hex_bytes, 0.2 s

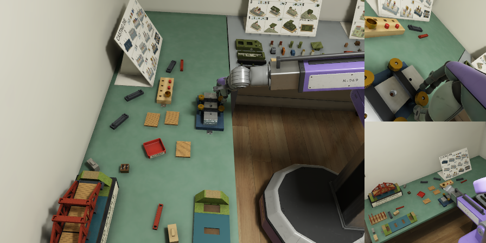R 190 897 938, 1 100 0, -22 1 97, 31, tips 15 24 122, 23 71 123, 6 71 122, -9 30 77, -18 32 69. Base. Camera 975, 1 75 66, 100 -2 0

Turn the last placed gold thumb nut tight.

8018067FB7F07F47F7A9B800800800800800800800800800800800800800800800800800800
